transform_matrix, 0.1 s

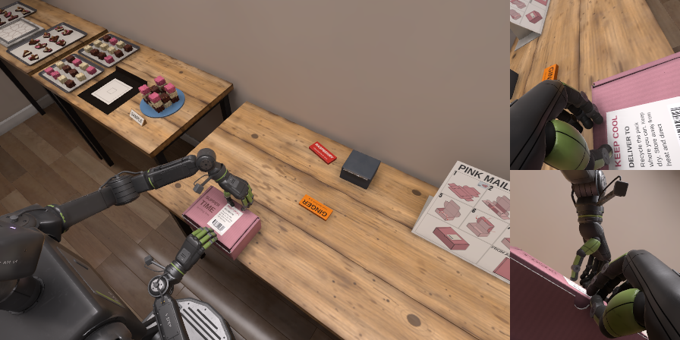R 393 8 879, 84 1 -55, 55 -2 84, 0, tips 13 52 115, 21 65 125, 4 65 125, -13 65 121, -27 68 110. L 545 -5 892, -8 -2 -100, -31 95 0, 28, tips 16 -26 124, 21 -68 125, 4 -70 125, -13 -70 122, -28 -72 110. Base. Camera 204 -459 1842, 42 43 -80, 63 -77 -8
right matrix: -0.002 0.548 0.836 0.393 1.000 -0.015 0.013 0.008 0.020 0.836 -0.548 0.879; gripper: 0.000; thumb: 0.013 0.052 0.115; index: 0.021 0.065 0.125; middle: 0.004 0.065 0.125; ring: -0.013 0.065 0.121; little: -0.027 0.068 0.110
left matrix: -0.947 -0.311 -0.084 0.545 -0.310 0.950 -0.023 -0.005 0.087 0.004 -0.996 0.892; gripper: 0.028; thumb: 0.016 -0.026 0.124; index: 0.021 -0.068 0.125; middle: 0.004 -0.070 0.125; ring: -0.013 -0.070 0.122; little: -0.028 -0.072 0.110
base: 0.000 0.000 0.000

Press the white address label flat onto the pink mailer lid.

right matrix: -0.003 0.576 0.817 0.400 1.000 -0.009 0.010 0.008 0.013 0.817 -0.576 0.841; gripper: 0.038; thumb: 0.016 0.011 0.125
left matrix: -0.945 -0.311 -0.098 0.543 -0.312 0.950 -0.011 -0.003 0.096 0.020 -0.995 0.880; gripper: 0.011; thumb: 0.016 -0.037 0.122; index: 0.021 -0.062 0.124; middle: 0.004 -0.066 0.125
base: 0.000 0.000 -0.001
